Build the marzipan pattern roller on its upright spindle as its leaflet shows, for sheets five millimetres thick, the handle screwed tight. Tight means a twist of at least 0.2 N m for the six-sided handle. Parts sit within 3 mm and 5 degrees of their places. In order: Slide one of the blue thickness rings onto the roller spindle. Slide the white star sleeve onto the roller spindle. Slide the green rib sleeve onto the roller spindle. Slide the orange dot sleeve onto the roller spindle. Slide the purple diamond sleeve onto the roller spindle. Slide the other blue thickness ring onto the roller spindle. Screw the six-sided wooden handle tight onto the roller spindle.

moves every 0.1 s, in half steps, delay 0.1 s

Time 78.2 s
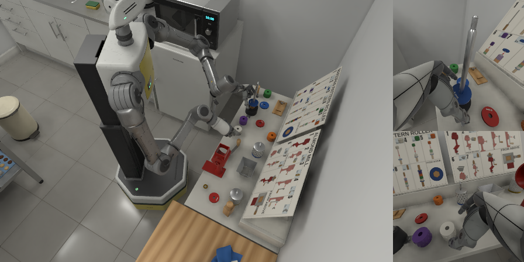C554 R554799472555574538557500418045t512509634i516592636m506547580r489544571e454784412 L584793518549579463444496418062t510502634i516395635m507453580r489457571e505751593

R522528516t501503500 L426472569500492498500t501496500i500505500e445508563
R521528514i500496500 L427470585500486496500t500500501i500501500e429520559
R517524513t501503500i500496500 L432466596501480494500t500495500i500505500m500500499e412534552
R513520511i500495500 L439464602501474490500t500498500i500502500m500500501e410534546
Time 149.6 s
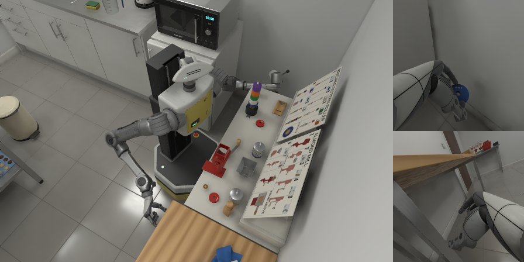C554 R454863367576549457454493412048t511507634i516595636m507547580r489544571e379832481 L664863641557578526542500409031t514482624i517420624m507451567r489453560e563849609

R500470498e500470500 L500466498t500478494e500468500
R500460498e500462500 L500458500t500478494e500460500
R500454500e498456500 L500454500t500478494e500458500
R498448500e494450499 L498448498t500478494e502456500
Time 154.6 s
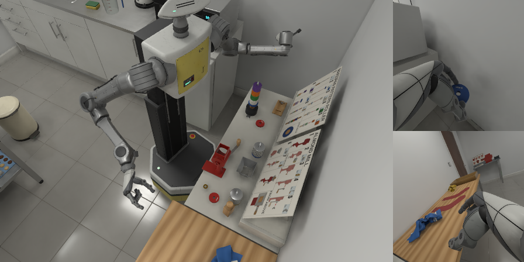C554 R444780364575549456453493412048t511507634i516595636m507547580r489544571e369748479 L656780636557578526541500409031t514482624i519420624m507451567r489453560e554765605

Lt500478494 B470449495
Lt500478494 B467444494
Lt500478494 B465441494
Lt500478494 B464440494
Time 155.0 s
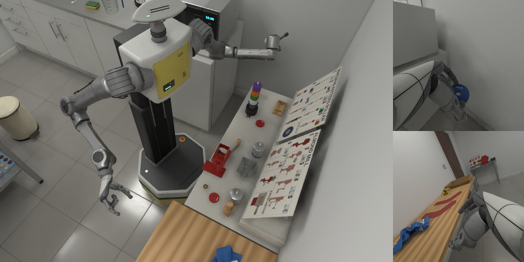C554 R418780357575549455452493413048t511507634i516595636m507547580r489544571e345748473 L634780626557578525540500408031t514482624i519420624m507451567r489453560e532765596

Lt500478494 B464439494
Lt500478494 B465440494
Lt501478494i502520492 B466442494
Lt501478494 B468445494
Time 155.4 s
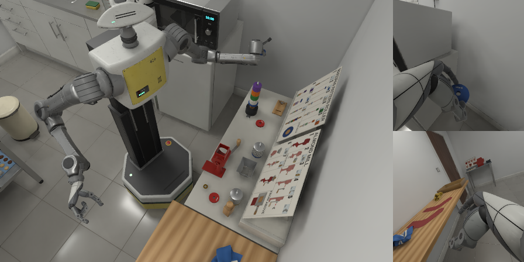C554 R387780349574549454450493413048t511507634i516595636m507547580r489544571e316748467 L608780615558578524538500408031t514482624i519420624m507451567r489453560e505765587

Lt501478494 B470450495
Lt501478494 B474456495
Lt501478494 B478463496
Lt501478494 B483470497
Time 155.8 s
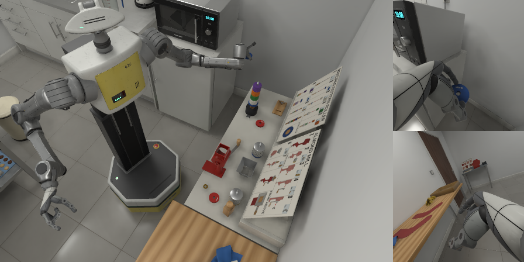C554 R360780343573549453449493414048t511507634i516595636m507547580r489544571e292748462 L585779605558578523537500407031t514482624i518420624m507451567r489453560e483765579

Lt501478494 B488479498
Lt501478494 B493488499
Lt501478494
Lt501478494
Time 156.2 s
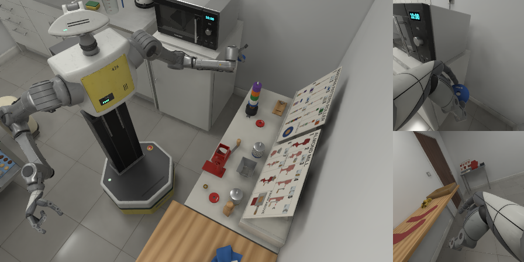C554 R348780340573549452449493415048t511507634i516595636m507547580r489544571e281748459 L575779600559578523536500407031t514482624i518420624m507451567r489453560e473765575

Lt501478494
Lt501478494
Lt501478494
Lt502478494
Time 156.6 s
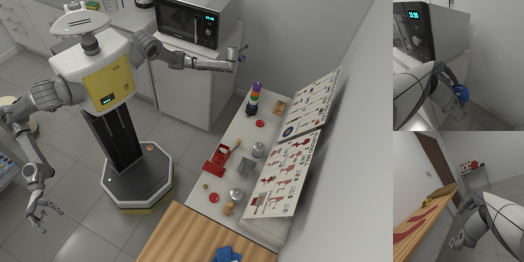C554 R349780340573549452449493415048t511507634i516595636m507547580r489544571e281748459 L576780601558578523536500407031t514482624i518420624m507451567r489453560e472765575

Lt502478494
Lt502478494
Lt502478494
Lt502478494
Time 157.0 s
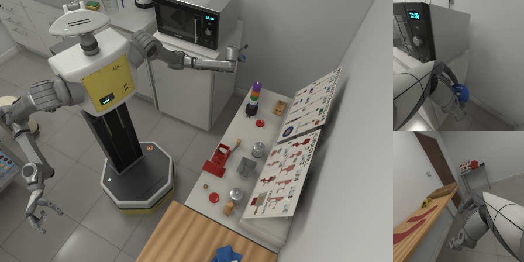C554 R349780340573549452449493415048t511507634i516595636m507547580r489544571e281748459 L576780601558578523536500407031t514482624i518420624m507451567r489453560e472765575

L498496498t502478494
L498480496t502478494
L499460490500504500500t502478494
L499448468500512500500t502478494
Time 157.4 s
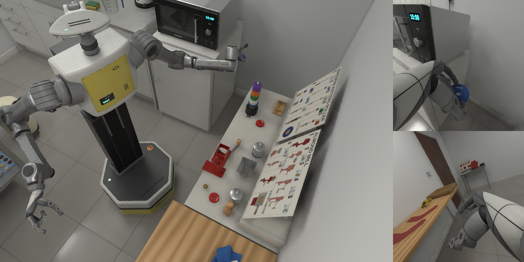C554 R349780340573549452449493415048t511507634i516595636m507547580r489544571e281748459 L576777600558578523536500407031t514482624i518420624m507451567r489453560e473764575

L499448440500522500500t502478494e501494508
L499454418500530500500t502478494e497496506
L499460404500534500500t502478494e496498504
L499464398500536500500t502478494
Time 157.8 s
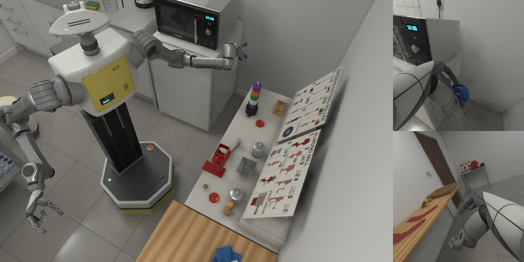C554 R349780340573549452448493415048t511507634i516595636m507547580r489544571e281748459 L576767587561578513520500402031t514482624i518420624m507451567r489453560e473763577

L499464398500538500500t502478494
L501464398498538500500t502478494e508496499
L501464398498538500500t503478494e514494501
L501464396498540500500t503478494i502520492e520494498
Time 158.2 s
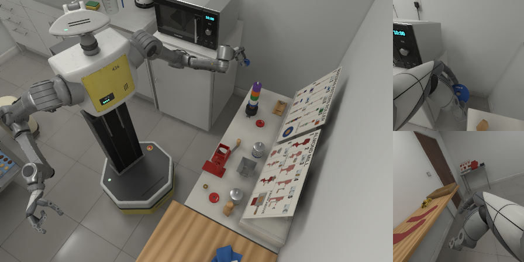C554 R349780340573549452449493415048t511507634i516595636m507547580r489544571e281748459 L576760565563578496493500400031t514482624i518420624m507451567r489453560e474763576

L501462396498540500500t503478494e524494494
L501462398500538500500t503478494e529490491
L501464398500538500500t503478494e533490489
L501466403498536500500t503478494e533490487
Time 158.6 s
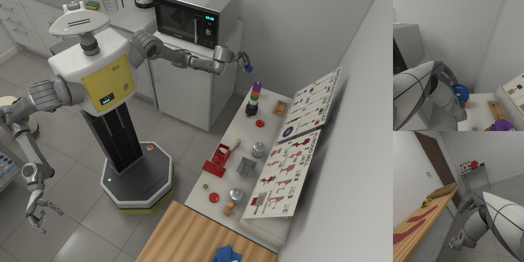C554 R349780340573549452449493415048t511507634i516595636m507547580r489544571e281748459 L576753543559578480467501406031t514482624i518420624m507451567r489453560e479761575

L502468411498534500500t503478494e533490487
L502474430498528500500t503478494e527492490
L502482452498518500500t503478494e519494492
L500488474498510500500e510498495
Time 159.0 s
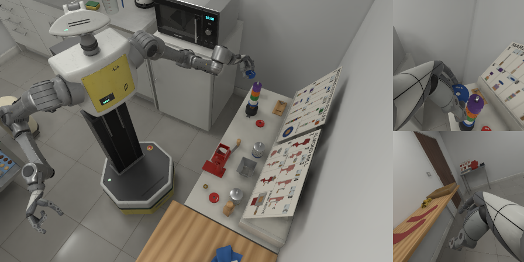C554 R349780340573549452449493415048t511507634i516595636m507547580r489544571e281748459 L577747525553578467448500415031t514482624i518420624m507451567r489453560e486759572

L499496490
hold
hold
hold
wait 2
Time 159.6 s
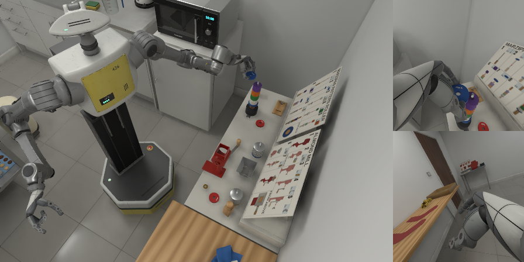C554 R349780340573549452449493415048t511507634i516595636m507547580r489544571e281748459 L577746523552578465445500416031t514482624i518420624m507451567r489453560e488759571

L498498502
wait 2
L498500500
hold
L504500496
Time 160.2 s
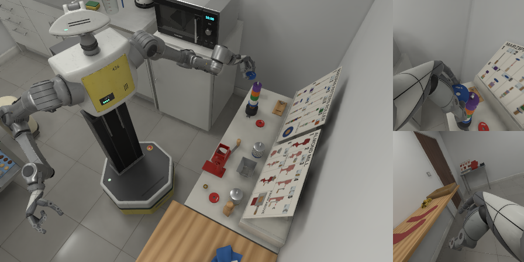C554 R349780340573549452449493415048t511507634i516595636m507547580r489544571e281748459 L577747523552578465445500416031t514482624i518420624m507451567r489453560e487759572

L521500484498500502500
L536502475498500504500
L545502470496500504500e542490472
L542506472496500504500
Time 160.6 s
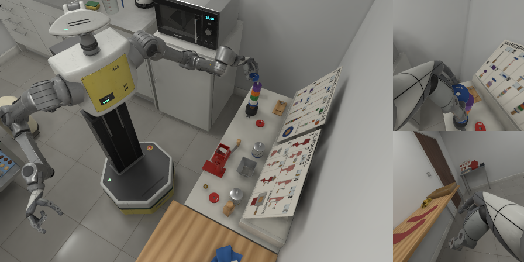C554 R349780340573549452449493415048t511507634i516595636m507547580r489544571e281748459 L582747520551579465445498416031t514482624i518420624m507451567r489453560e491759568

L526514482
L511522491
L502524498500500500500
L498526500
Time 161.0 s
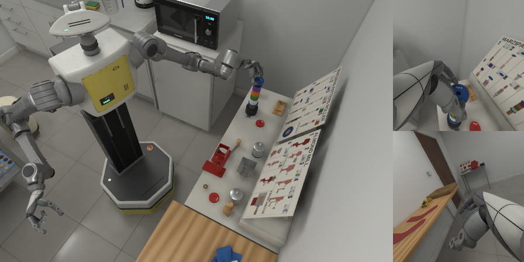C554 R349780340573549452449493415048t511507634i516595636m507547580r489544571e281748459 L587751516549579464445496416031t514482624i518420624m507451567r489453560e495758565

L498524500
L498520500
L498510500
hold
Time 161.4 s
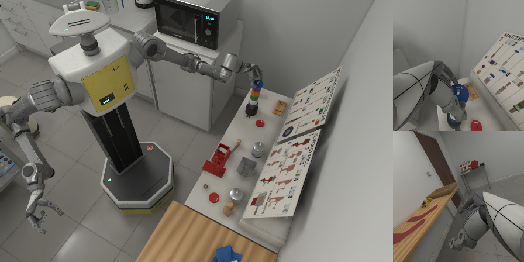C554 R349780340573549452449493415048t511507634i516595636m507547580r489544571e281748459 L587756516549579464445496416031t514482624i518419624m507451567r489453560e493760564

hold
Lt503481496i501517494
Lt503484498i501514497m500500501
Lt501492506i499501508m500501503r500501501
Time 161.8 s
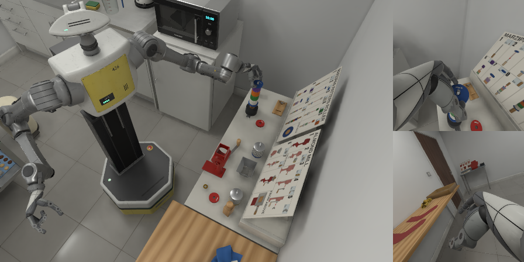C554 R349780340573549452449493415048t511507634i516595636m507547580r489544571e281748459 L587756516549579464445496416031t514482624i517419624m507451567r489453560e493761564

Lt497510511i498480512m500501506r500502504
Lt495525508i499472509m500500506r500503507
Lt495529502i500473501m500500507r500502509
Lt497518498m499500506
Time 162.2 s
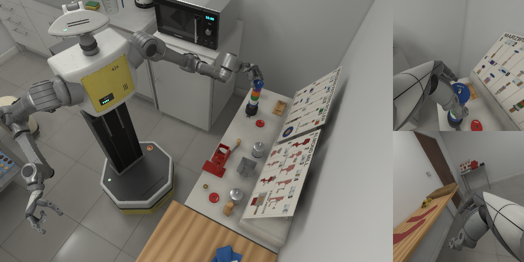C554 R349780340573549452449493415048t511507634i516595636m507547580r489544571e281748459 L587756516549579464445496416059t511498635i515394636m507452574r489456566e493761564

Lm500501505r500500504
Lm500501503
Lt500501500i500496499
Lt500501500
